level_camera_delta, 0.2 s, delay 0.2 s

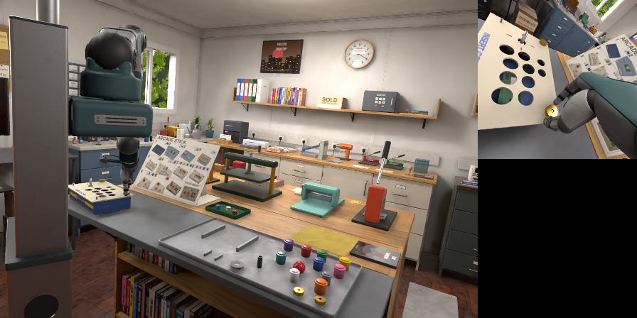R -420 375 1233, 0 100 0, -19 0 98, 17, tips 15 24 124, 15 69 125, 6 43 74. Base. Camera 452, 1 16 99, 100 -9 0

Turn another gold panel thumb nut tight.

R501498499504489493504t500497500i500503500m500500500 B500500500
